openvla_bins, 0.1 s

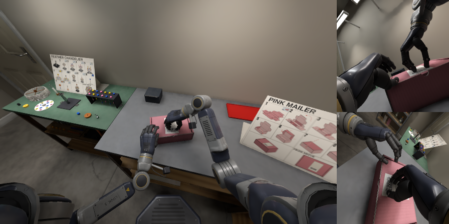R 27 93 640, -1 67 74, -98 -15 12, 26, tips 15 26 124, 21 67 126, 4 67 125, -12 67 122, -27 69 109. L -62 108 609, 21 -31 93, 8 95 30, 26, tips 16 -28 124, 21 -69 125, 3 -69 125, -12 -70 122, -27 -72 109. Base. Head 0 47. Camera 1423, 0 -68 -73

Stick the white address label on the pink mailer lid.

128 128 128 128 128 128 72 128 128 128 128 128 128 128 128 128 128 128 128 128 128 128 128 128 128 128 128 128 108 128 129 128 128 128 128 128 128 128 128 128 128 128 128 128 128 128 128 128 128
